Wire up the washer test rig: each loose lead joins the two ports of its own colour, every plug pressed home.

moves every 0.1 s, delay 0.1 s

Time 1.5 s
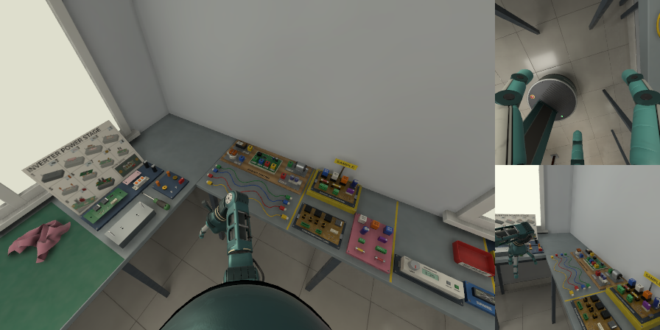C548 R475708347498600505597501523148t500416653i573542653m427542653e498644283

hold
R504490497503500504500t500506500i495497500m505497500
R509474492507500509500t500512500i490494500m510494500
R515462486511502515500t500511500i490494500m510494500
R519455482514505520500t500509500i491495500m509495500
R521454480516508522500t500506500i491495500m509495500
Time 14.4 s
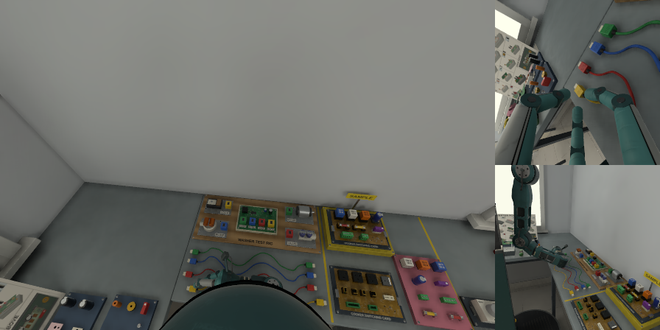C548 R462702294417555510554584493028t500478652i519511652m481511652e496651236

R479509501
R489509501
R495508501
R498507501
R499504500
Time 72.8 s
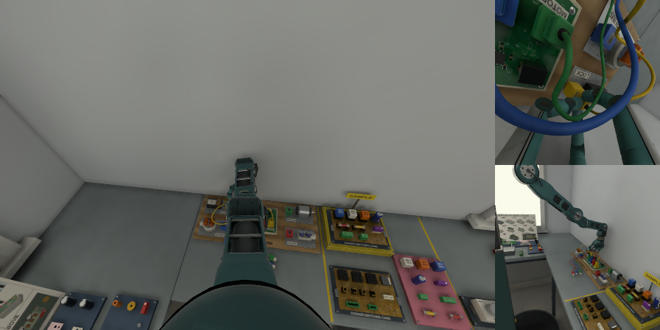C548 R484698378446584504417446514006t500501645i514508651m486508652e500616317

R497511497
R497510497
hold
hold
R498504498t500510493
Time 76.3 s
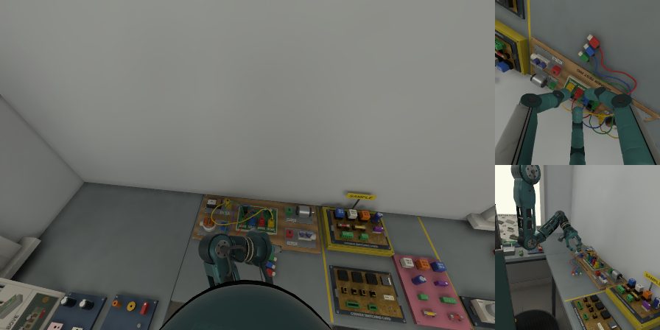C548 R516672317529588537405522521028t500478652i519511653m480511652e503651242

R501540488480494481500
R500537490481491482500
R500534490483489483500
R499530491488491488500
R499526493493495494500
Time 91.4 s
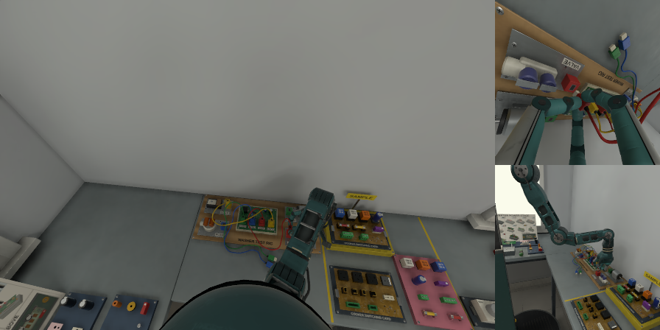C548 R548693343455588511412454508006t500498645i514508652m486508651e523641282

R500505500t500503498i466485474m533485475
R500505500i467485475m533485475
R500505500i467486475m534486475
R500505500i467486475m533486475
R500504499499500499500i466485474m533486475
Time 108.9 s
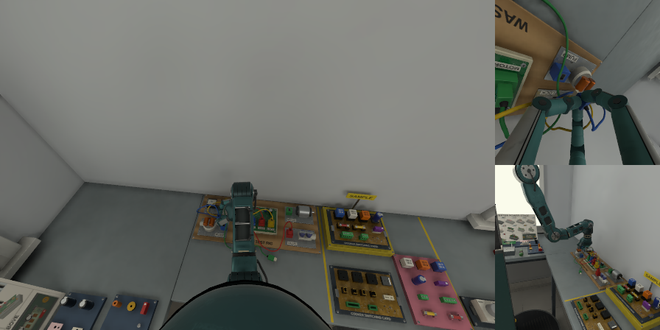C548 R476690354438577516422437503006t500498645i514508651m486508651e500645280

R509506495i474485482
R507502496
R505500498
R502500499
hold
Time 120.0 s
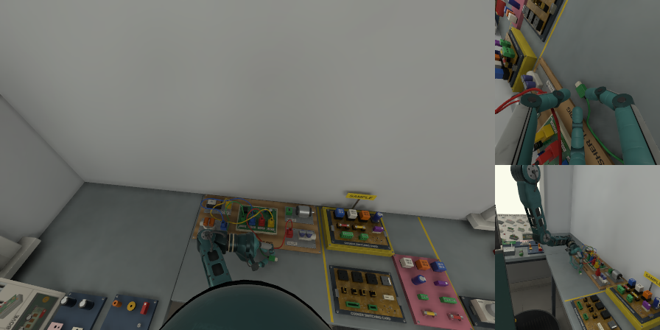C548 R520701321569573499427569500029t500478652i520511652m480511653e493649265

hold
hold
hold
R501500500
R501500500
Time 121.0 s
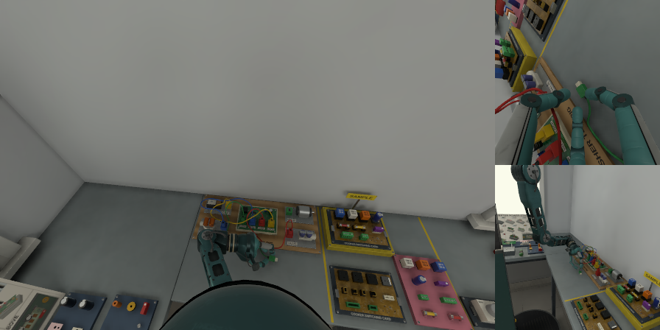C548 R521701321569573499427569500029t500478652i520511652m480511653e493649264

R500500500e502514496
Re501513497
R500500500
hold
hold
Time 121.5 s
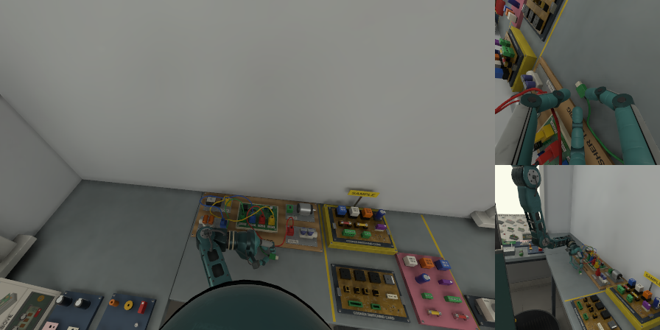C548 R521696321569573500427569500029t500478652i520511652m480511653e494650263

hold
hold
R503503500500498494500
R506506499501496488500
R507508499501495485500
R507508499501496486500
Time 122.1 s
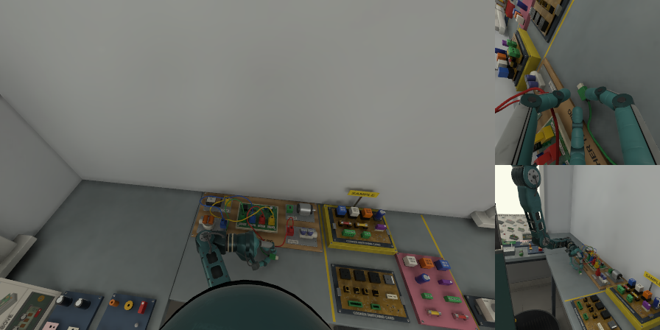C548 R522697321575566502434575499029t500478652i520511652m480511653e494650263

R507509499500498492500
R506510498500499497500
R505509497
R503507495
hold
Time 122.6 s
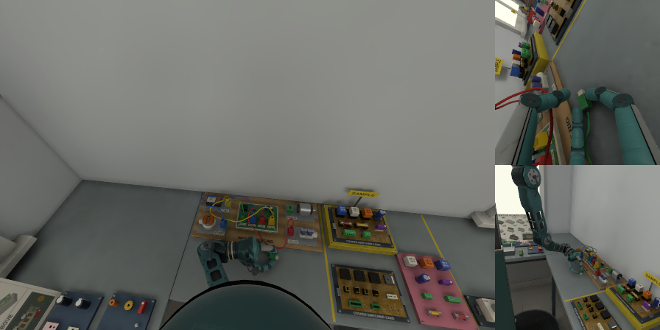C548 R526701320583555505445583497029t500478652i520511652m480511653e492649266

R500502498
hold
hold
R500502500t500505500i496498500m504498500
R499503500
Rt500505500m504498500
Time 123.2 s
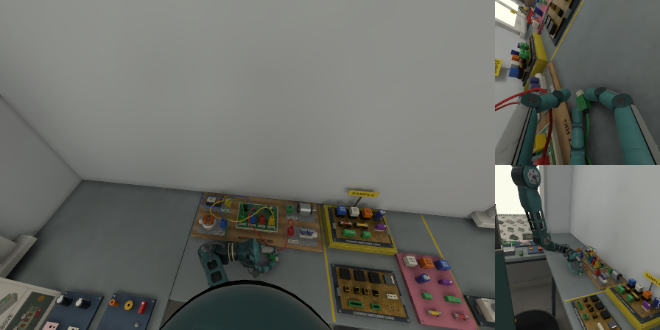C548 R526702320583555506445583497025t500479652i518511652m482510652e492649266

Rt500505500i501501500m499501500
R500503500t500505500
Rt500505500
Rt500502499i497498499m503498499
Rt500507496i488493495m512493495
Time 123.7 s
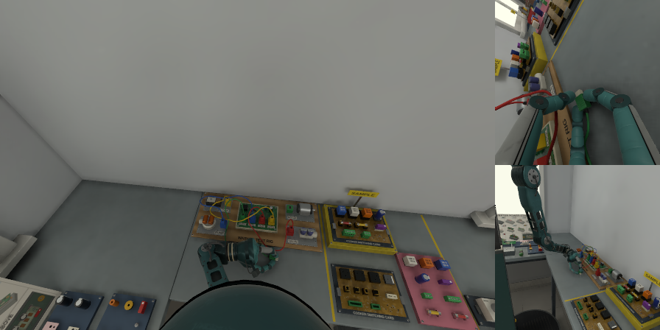C548 R526702320583555506445583497018t500487652i517510652m483510652e492649266

Rt500514491i479488488m521488488
Rt500517489i474485483m526485483
Rt500512492
Rt500508495
hold
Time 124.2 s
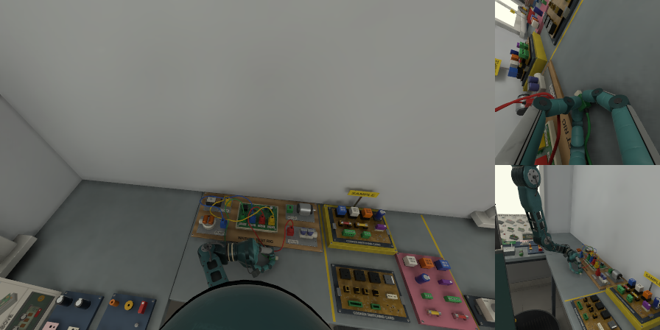C548 R526702320583555505445583497007t500498646i515508651m486508651e492649266

hold
R509497494
R519492487
R528488478
R533485471501501501500
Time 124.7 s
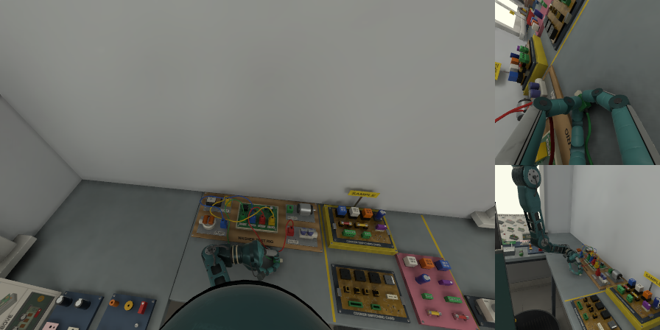C548 R531700316583556505444583496007t500499646i515508651m486508651e495650261

R535483467504504503500
R532479469508507506500
R523472478514510510500
R514466488519512513500
R508462497521513515500
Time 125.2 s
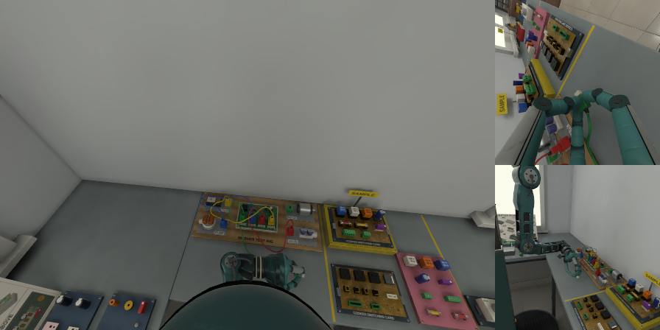C548 R546689301575566505435574516007t500499646i515508651m486508651e503651239

R504461502522513516500
R502463508522513516500
R502464512521513516500
R502465518520512516500
R503466526520509517500
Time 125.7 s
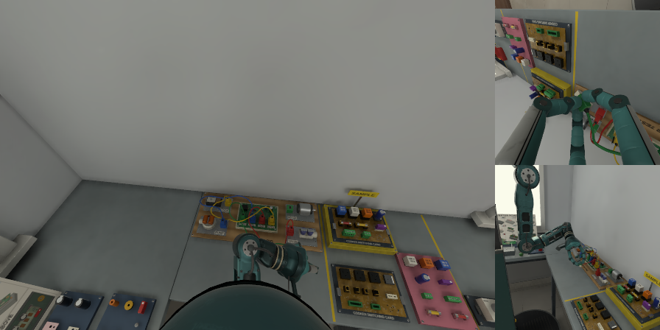C548 R548669305555581520426537556007t500499646i515508651m486508651e501651240

R504467537519501517500
R505469546517494516500
R505474554511488515500
R504482558506485514500
R504492560499482514500
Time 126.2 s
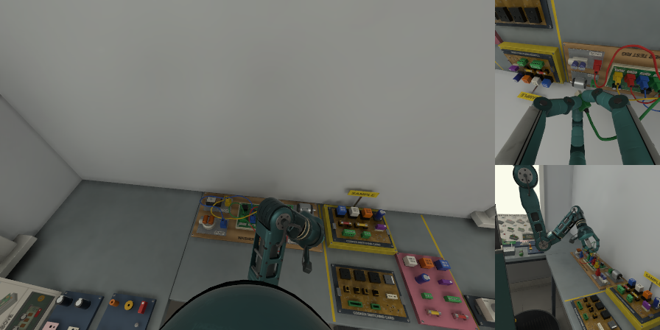C548 R549654329527585545417496556007t500499646i515508651m486508651e505650264

R503501561494481516500
R502509555489483517500
R502515546486485516500
R502518535485488515500
R502522527486489514500
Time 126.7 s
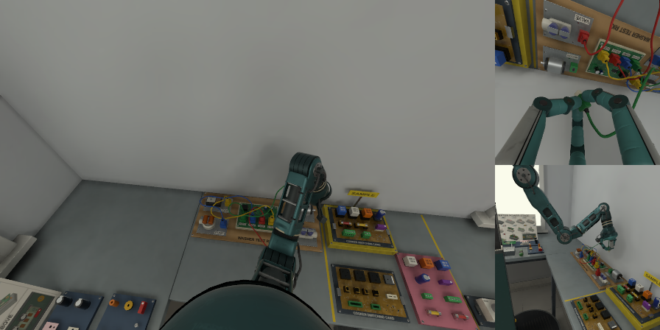C548 R550657357487594532408476531007t500499646i515508651m486508651e519637291

R502536524493485511500
R503550521502481509500
R502554515507484507500
R501548509508489505500
R500539504505494503500
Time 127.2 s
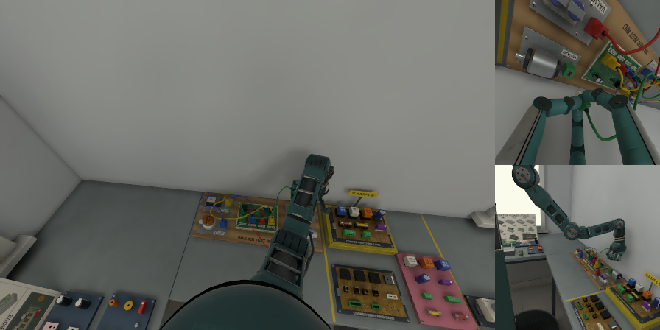C548 R551678368463590521408461506007t500499646i515508651m486508651e527629299

R499531502
R499518501501500500500
R499507500501500499500
hold
hold
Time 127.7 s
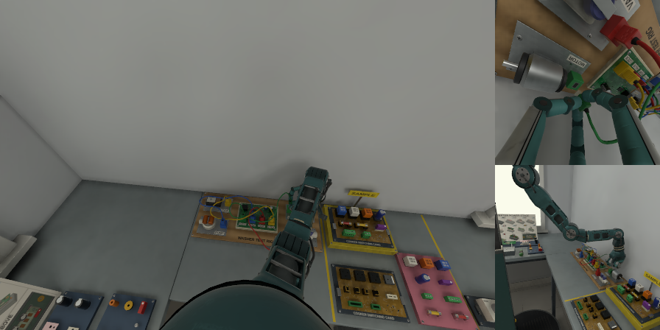C548 R551688369460589523409459501007t500499646i515508651m486508651e527630297

hold
R500501500t500509494i472484481m528484481
R500503499t500511493i471483479m530483479
R501505499500501501500i470483478m530483478
R501505499i470483477
R500505500
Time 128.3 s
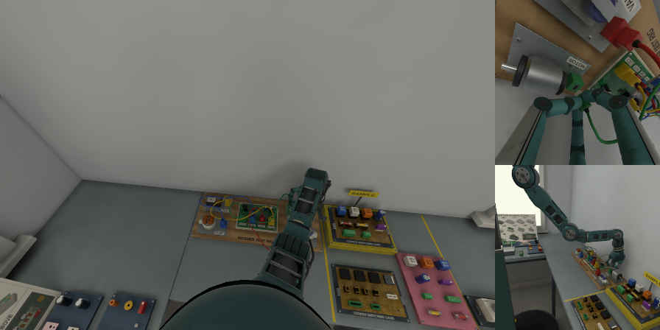C548 R551689369460589524409459502006t500499646i515508652m486508651e527631297

R500506500
R500506500
R500505500499500500500
R500504500498500501500
R500503500496500500500
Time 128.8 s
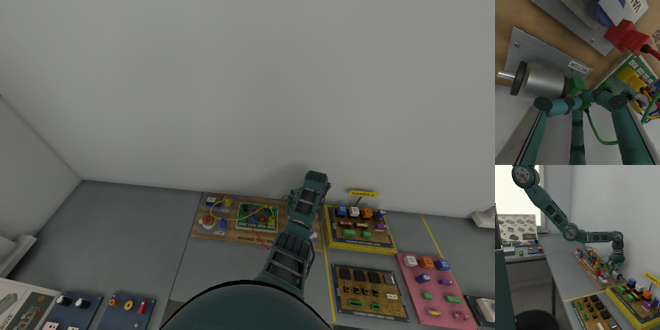C548 R551692369460589523409458502006t500499646i515508652m486508651e528630297

R502503500493501498500
R503503500490501495500
R503502499489501491500
R502501499490502488500i469482477
R501501498493502486500
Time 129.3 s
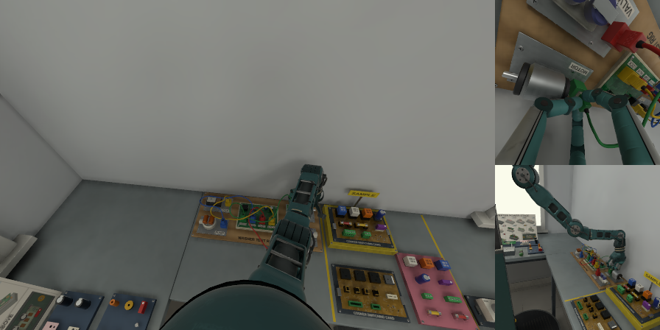C548 R552692369466593512407465508005t500500646i515508652m486508651e528624304

R502500498495501486500
R502500498497500486500
R502501498498500488500
R502504497498501493500
R503506497
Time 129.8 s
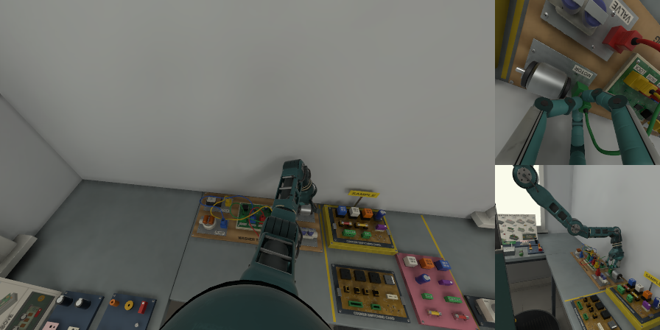C548 R552692369488599506401488512005t500500646i514508652m486508651e521625306

R503508497499500499500
R503509496
R501510496
R501511496
R501512495
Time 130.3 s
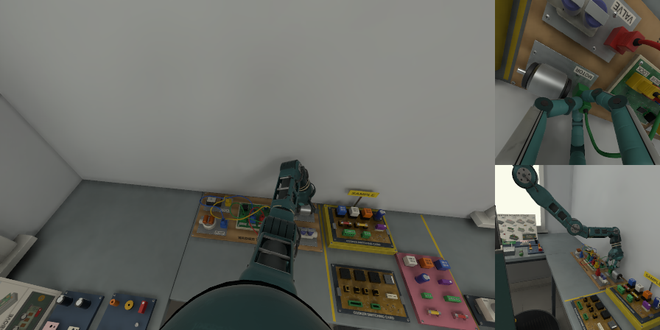C548 R552693370490599506401490512005t500500645i514508651m486508651e521625306

R500513495m530484479
Ri470483476m530484479
Rm529484479
Rm530484479
hold
R499507497t500505496i482490489m518491490
R498503498t500501500i498499500m502499500
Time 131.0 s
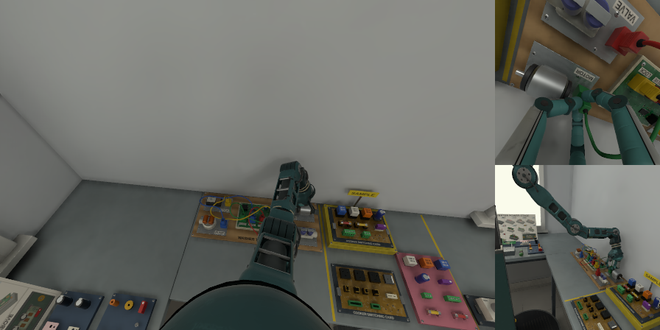C548 R552694369490599506401490512005t500500645i514508651m486508651e520625306

R497500499t500499500i501500500m499500500
R497499500t500499500m499500500
R496497500t500498499i501501499m499501499
R495492500t500498500m499501500
R495486500t500488502i505503500m495503500
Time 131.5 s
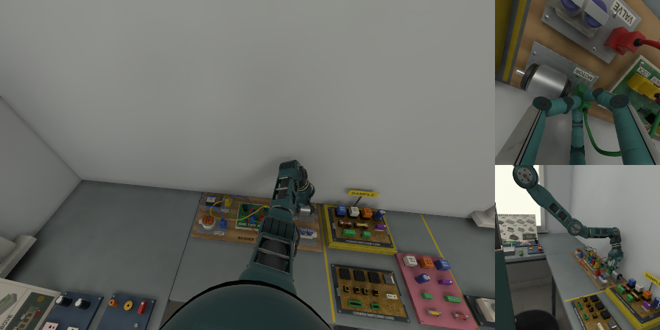C548 R551693369491599504401490513011t500497647i516509652m484509651e519625306

R497482500t500483504m494503501
R499476498501500499500t500482505
R500469495502501497500t500491504i500500501m499501501
R499463491504503495500t500498502m502499501
R497461485507504491500
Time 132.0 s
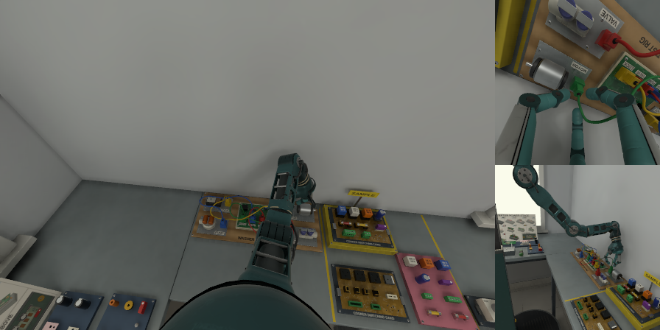C548 R550682368493600506401492513032t500477652i521512652m478513652e518628303

R496462478509504488500m502499500
R494463472510503485500
R494465465510501483500
R493467457509500480500
R493470451507498478500
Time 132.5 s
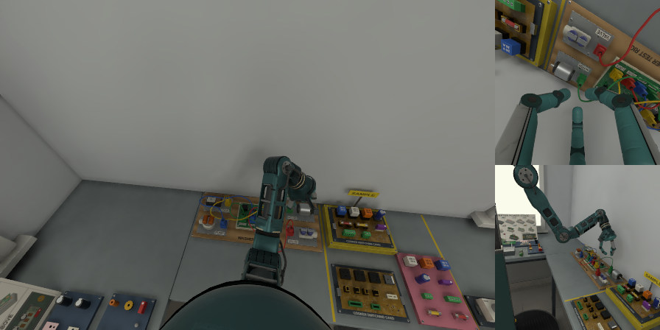C548 R549661356517596523403513519028t500478652i520511653m480511653e510640289

R492473446504497477500
R492477445501497479500
R493482446499498482500
R494487452498498486500
R496491461498498490500
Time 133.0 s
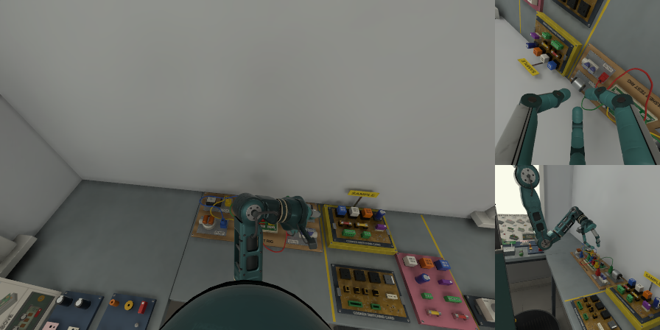C548 R545647329549581531413546517028t500478652i520511653m480511653e501650263

R498494473498499493500
R499498488
R499500498
hold
hold
